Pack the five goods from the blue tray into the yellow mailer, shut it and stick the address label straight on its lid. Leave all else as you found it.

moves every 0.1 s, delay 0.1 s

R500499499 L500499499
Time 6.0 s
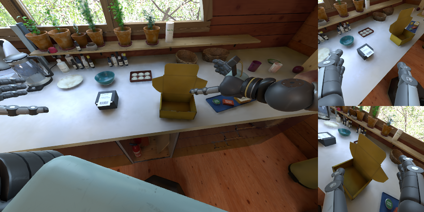C549 R548566344452537580570460560126t500425645i523574647m500574647r477574647e633581254 L400558310545552573582509443126t500576645i523426647m500426647r477426647e376574204 E516549

R500497499 L500497499
R500493499e500493500 L500493499e500494500
R500486498e500487499 L500486498e501487499
R501480498e500481499 L501480498e501481499
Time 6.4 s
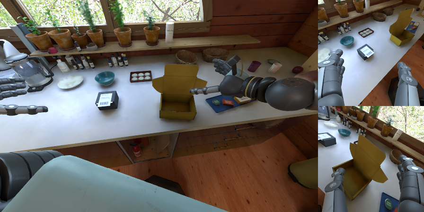C549 R548565344452537580570460560126t500425645i523574647m500574647r477574647e633582255 L400558310545552573582509443126t500576645i523426647m500426647r477426647e376574204 E516549

R501475498e500477501 L501476498e499477501
R500472499e500475503 L500473499e498475502
R500474499e500475502 L500474499e499476501
R500478499e500478500 L500478499e500478500
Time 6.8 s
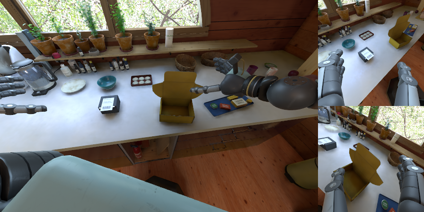C549 R548564344452537580570460560126t500425645i523574647m500574647r477574647e633582255 L400557310545552573582509443126t500576645i523426647m500426647r477426647e376574205 E516549

R500478499e500479500 L500477499e500478500
R500478499e500479499 L500478499e500479500
R500478499e500478499 L501478499e500479499
R501478498e500478499 L501478498e501479499
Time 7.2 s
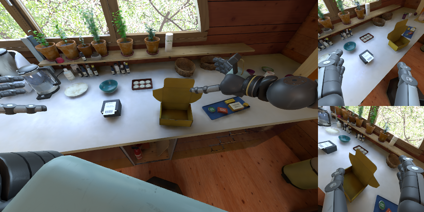C549 R548564344452537580570460560126t500425645i523574647m500574647r477574647e633582255 L400557310545552573582509443126t500576645i523426647m500426647r477426647e376574205 E516549

R501477498e500478500 L500477498e500478500
R500477498e500479500 L500477498e500479500
R500479499e500479500 L500479499e500479500
R500481499e500481498 L500481499e501481499
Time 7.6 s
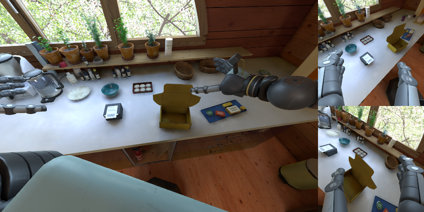C549 R548564344452537580570460560126t500425645i523574647m500574647r477574647e633581255 L400557310545552573582509443126t500576645i523426647m500426647r477426647e376574205 E516549

R500487499e500486496 L500487499e503485498
R500493498 L501494498
hold
R501499499 L500498499
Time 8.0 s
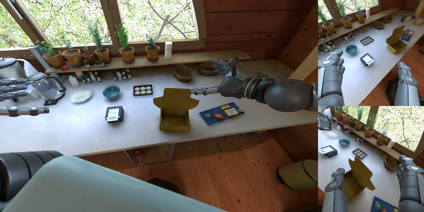C549 R548566344452537580570460560126t500425645i523574647m500574647r477574647e633581254 L400559310545552573582509443126t500576645i523426647m500426647r477426647e377574204 E516549

hold
hold
hold
B501495506
B503483520
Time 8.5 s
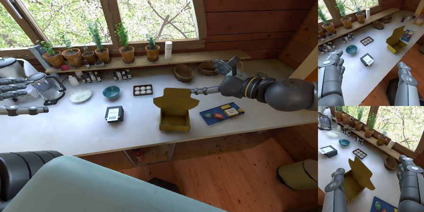C549 R548566344452537580570460560126t500425645i523574647m500574647r477574647e633581254 L400558310545552573582509443126t500576645i523426647m500426647r477426647e376574204 E516549

B506470536
B508458550
B510449560
B512444566
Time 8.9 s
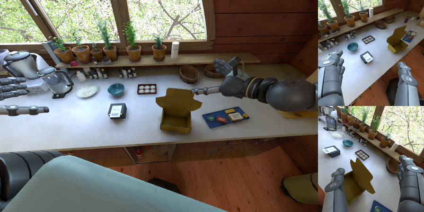C549 R549565344453537580570460560126t500425645i523574647m500574647r477574647e635581253 L401558310546552573581509443126t500576645i523426647m500426647r477426647e378574204 E516549

B513443568
B512445566
L498501501 B511450561
B509460550
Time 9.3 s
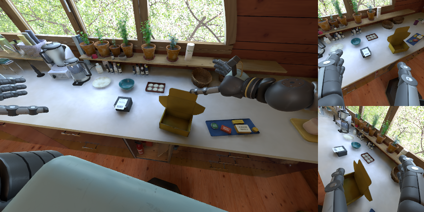C549 R548566344452537580570460560126t500425645i523574647m500574647r477574647e633581255 L400558310545552573582509443126t500576645i523426647m500426647r477426647e376574205 E516549

B506470537
B503484520
hold
hold
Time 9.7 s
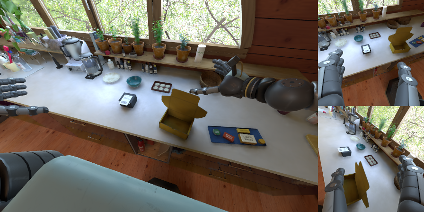C549 R548566344452537580570461560126t500425645i523574647m500574647r477574647e631581255 L400558310545552573582509443126t500576645i523426647m500426647r477426647e375574204 E516549

hold
hold
hold
hold
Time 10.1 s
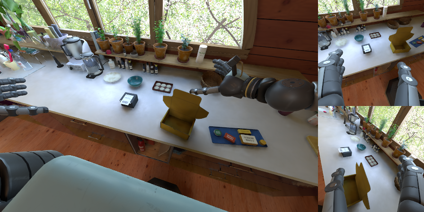C549 R548566344452537580569460560126t500425645i523574647m500574647r477574647e634581254 L400559310545552573582509443126t500576645i523426647m500426647r477426647e377574204 E516549

hold
hold
hold
E493500
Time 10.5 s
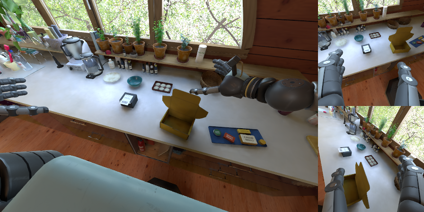C549 R548566344452537580570460560126t500425645i523574647m500574647r477574647e633581254 L400558310545552573582509443126t500576645i523426647m500426647r477426647e376574204 E516549

E471501
E439503
E408505
E390506
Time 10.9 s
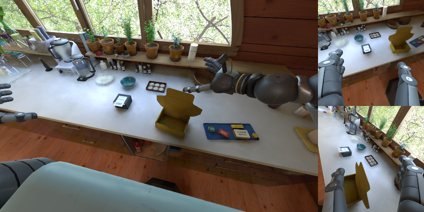C550 R536566348444537574563460567126t500425645i523574647m500574647r477574647e630581268 L393558299537552577587509452126t500576645i523426647m500426647r477426647e380574191 E510550

E390506
E409504
E443503
hold
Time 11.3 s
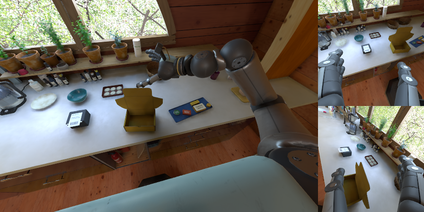C551 R481565352417537542527460588126t500425645i523574647m500574647r477574647e601581322 L374558245500552586599509495126t500576645i523426647m500426647r477426647e410573143 E484551

hold
hold
hold
hold
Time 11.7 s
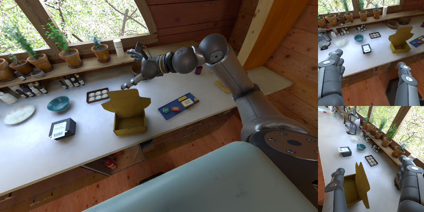C551 R470565350414537534519460590126t500425645i523574647m500574647r477574647e592581331 L373558233492552585599509504126t500576645i523426647m500426647r477426647e419573134 E479551

hold
R507503502500500498500t500501500i500499500m500499500r500499500
R515509505500500495500t500505500i500495500m500495500r500495500
R525517510500499492500t500508500i500492500m500492500r500492500
R534523514499499489500t500510500i500490500m500490500r500490500
R539526517499499487500t500510500i500489500m500489500r500489500
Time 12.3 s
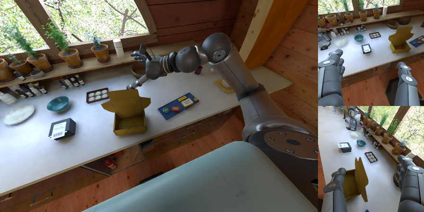C551 R476569353416543534515459590122t500429645i523569647m500569647r477569647e597579329 L373558233492552585600509504126t500576645i523426647m500426647r477426647e419573134 E479551

R540527518499499487500t500508500i500489500m500489500r500489500
R540528517499499486500t500507499i500489499m500489499r500489499
R539527517499499486500t500506499i500489499m500489499r500489499e520483489
R539528518499499486500t500506500i500489500m500489500r500489500e520480489
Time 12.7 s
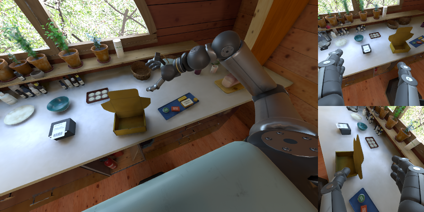C551 R493582361426559532506459591099t500439646i523556647m500556647r477556647e607575323 L373558233492552585599509504126t500576645i523426647m500426647r477426647e419573134 E479551

R539527518499499486500t500507499i500489500m500489500r500489500e516483491
R539527517499498486500t500508499i500489500m500489500r500489500e512483493
R540528517499498486500t500510500i500488500m500488500r500488500e510484494
R540528518498498486500t500510500i500488500m500488500r500488500e507487496
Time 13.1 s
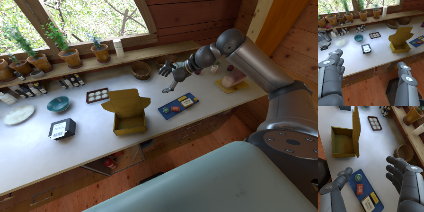C551 R510595368439574529495460592079t500446645i523543646m500543646r477543646e615567318 L373558233491552585599509504126t500576645i523426647m500426647r477426647e419573134 E479551

R539528518498498486500t500510500i500489500m500489500r500489500e503489499
R538528518498498486500t500510500i500495500m500495500r500495500e502488500
R538528517498498487500t500510500i500495500m500495500r500495500e500489502
R539527518498498487500t500511500e498490504
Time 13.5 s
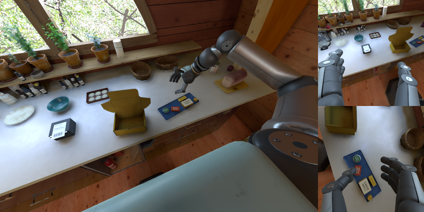C551 R528608377455586524484465592056t500456645i523531647m500531647r477531647e617562317 L373558233491552585599509505126t500576645i523426647m500426647r477426647e419573134 E479551

R538528518498498486500t500508500i500499500m500499500r500499500e496488506
R538528518498498486500t500508499i500495499m500495499r500495499e495489506
R538527517497497487500t500501500i500499500m500499500r500499500e492492509
R538528517497497487500t500503500e490493511
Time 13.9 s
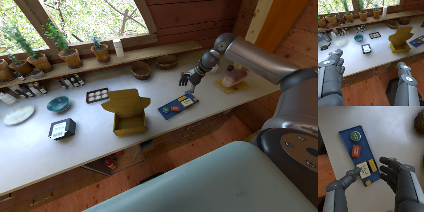C551 R545620385472594520474473593044t500466645i523528646m500528646r477528646e616557319 L373558233491552585599509505126t500576645i523426647m500426647r477426647e419573134 E479551

R539529517497497486500t500505499i500499500m500499500r500499500e488492512
R538528517497498486500t500514497i500494499m500494499r500494499e486493512
R538528517497498487500t500502500i500501500m500501500r500501500
R535531516497497488500
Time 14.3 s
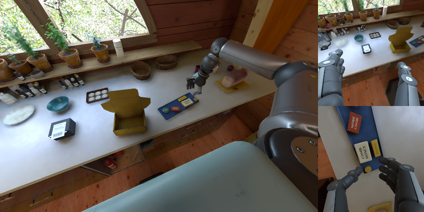C551 R562633392490599514466484593037t500471644i523526646m500526646r477526646e610553324 L373557233491552585599509505126t500576645i523426647m500426647r477426647e419573134 E479551

R530533513498498490500
R518527508499499493500
R508519503
R502509500
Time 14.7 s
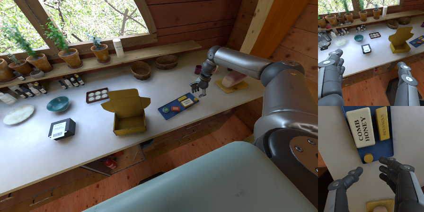C551 R575647398504599509461493592039t500471645i523528646m500528646r477528646e604557329 L373557233491552585599509504126t500576645i523426647m500426647r477426647e419573134 E479551

R500503498
hold
hold
hold
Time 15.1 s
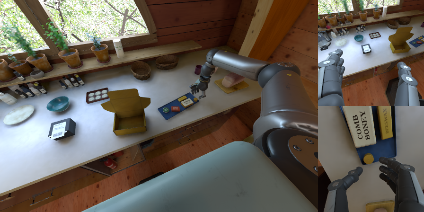C551 R576649399505599510461493592039t500471645i523528646m500528646r477528646e603558329 L373557233491552585599509505126t500576645i523426647m500426647r477426647e419573134 E479551

hold
R500498499
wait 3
R501507498500500499500
R503515498
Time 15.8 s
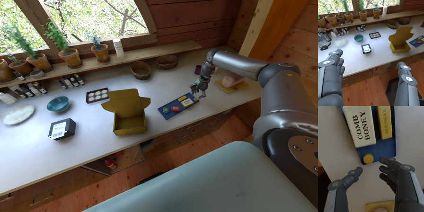C551 R576649399505599510461493592039t500471645i523528646m500528646r477528646e603558329 L373557233491552585599509504126t500576645i523426647m500426647r477426647e419573134 E479551

R503518499
R501517499
R498512501
R497507503
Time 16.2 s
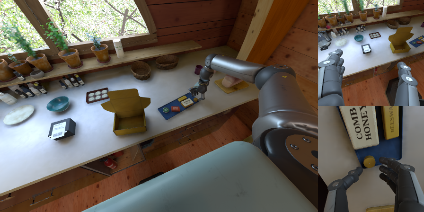C551 R576656398506599510461493592039t500471645i523528646m500528646r477528646e602561330 L373557233491552585599509504126t500576645i523426647m500426647r477426647e419573134 E479551

R495502505
R493500506
R493500506
R493501505
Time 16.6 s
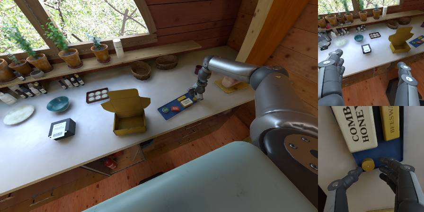C551 R575658401506599510461493592040t500470645i523528646m500528646r477528646e599562332 L373557233491552585599509504126t500576645i523426647m500426647r477426647e419573134 E479551

R495502501
R497503497
R499503496
Rt500499501
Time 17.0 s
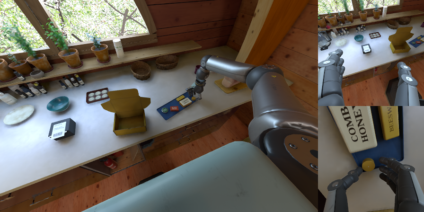C551 R573659402506599510461493592039t500471644i523528646m500528646r477528646e597563333 L373557233491552585599509505126t500576645i523426647m500426647r477426647e419573134 E479551

hold
Ri500499500m500499500r500499500
Ri500495500m500495500r500495500
Ri500492500m500492500r500492500
Rt500499500i500497500m500497500r500497500
Rt500503500i500502500m500502500r500502500
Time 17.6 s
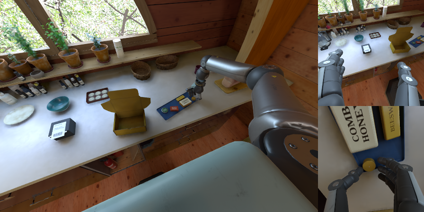C551 R573659401506599509461494592033t500472644i523523646m500523646r477523646e597563333 L373557233491552585599509505126t500576645i523426647m500426647r477426647e419573135 E479551

Rt500506499i500502500m500502500r500502500
Rt500508498i500500499m500500499r500500499
hold
Rt500504499
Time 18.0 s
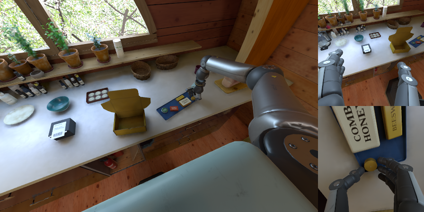C551 R572659401506599509461494592030t500476643i523524646m500524646r477524646e597563333 L373557233491552585599509505126t500576645i523426647m500426647r477426647e419573135 E479551

hold
hold
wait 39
R500500499
R500494499
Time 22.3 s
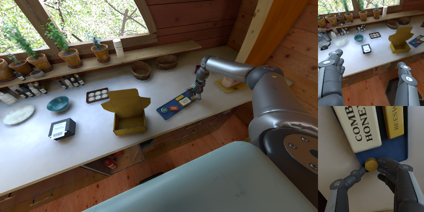C551 R572659401506599510461493592027t500478642i523523645m500523645r477523645e597563333 L373557233491552585599509505126t500576645i523426647m500426647r477426647e419573134 E479551

R501485499
R500471498501499500500t500504500i500497500m500497500r500497500
R497462495502498500500e510482497
R488466488504493499500t500496502i500502501m500502501r500502501
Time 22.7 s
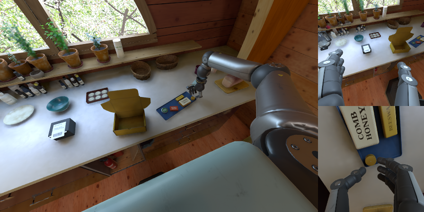C551 R572651401506599511460492591024t500480643i523522645m500522645r477522645e599560331 L373557233491552585599509504126t500576645i523426647m500426647r477426647e419573134 E479551

R479476480507487497500t500498502i500499501m500499501r500499501
R474486476509485497500t500500502i500497501m500497501r500497501
R474492476509484498500
R474495475509484498500t500500501i500499500m500499500r500499500
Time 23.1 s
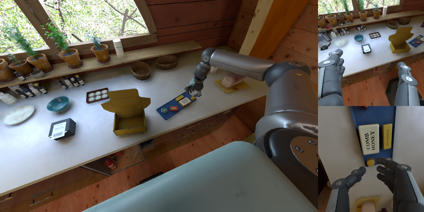C551 R563642393506597523443485581024t500479644i523520646m500520646r477520646e607556327 L373558233491552585599509505126t500576645i523426647m500426647r477426647e419573134 E479551

R473495475509484497500t500503500i500499500m500499500r500499500
R474495476509484497500t500501500i500499500m500499500r500499500
R473495476509484498500t500502500
R474495475509484498500t500505498i500497499m500497499r500497499
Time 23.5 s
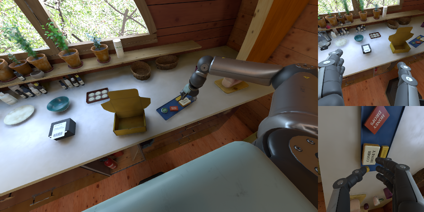C551 R551640383503593537425477562020t500481645i523519646m500519646r477519646e611556324 L373558233491552585599509505126t500576645i523426647m500426647r477426647e419573134 E479551

R474495476509484497500t500501500i500500501m500500501r500500501e501500500
R473495476508484497500t500499500i500499500m500499500r500499500e497499503
R472495477508483497500t500498501e496500504
R471496478507482497500
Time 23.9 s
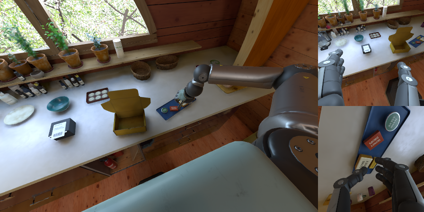C551 R539637373496587549411474538018t500482644i523518647m500518647r477518647e611556323 L373557233491552585599509505126t500576645i523426647m500426647r477426647e419573134 E479551

R471497478505483497500
R470497479504483497500
R469497481503482497500
R468497483501482496500
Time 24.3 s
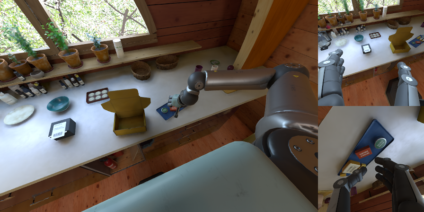C551 R525636364486584553403477511019t500481645i523517646m500518646r477517646e607557327 L373557233491552585599509505126t500576645i523426647m500426647r477426647e419573134 E479551

R468498484500482495500
R467499485498482495500e477499516
R467499487497482495500e475496515
R467499489496483495500e473496515
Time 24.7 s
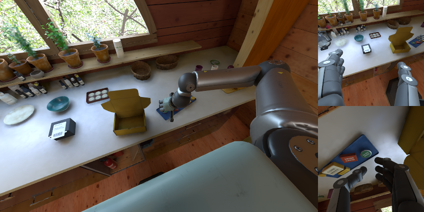C551 R511636357478585547403484484019t500481645i523517646m500518646r477517646e598558333 L373558233491552585599509505126t500576645i523426647m500426647r477426647e419573134 E479551

R467499490495483495500
R468500491494483494500
R468501492494484494500
R467501492493484494500e464492512
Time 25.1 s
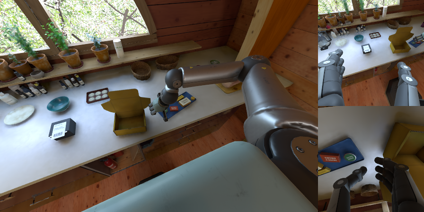C551 R496636353476591534409490461019t500481645i523517646m500518646r477517646e586557339 L373558233491552585599509505126t500576645i523426647m500426647r477426647e419573134 E479551

R467500492493484493500e461483513
R467500493493484493500e460485511
R467500493493484494500
R468500493493484494500
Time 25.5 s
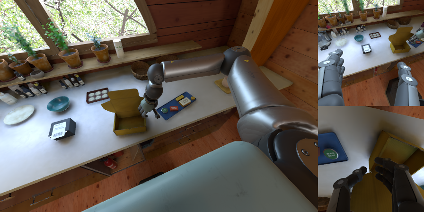C551 R481637350479596519420494441019t500481645i523517646m500518646r477517646e569552344 L373558233491552585599509505126t500576645i523426647m500426647r477426647e419573134 E479551

R468501492493484494500e456490502
R468501492494484494500e454485500
R470500493495485494500e455482497
R478500495495489495500e464486496
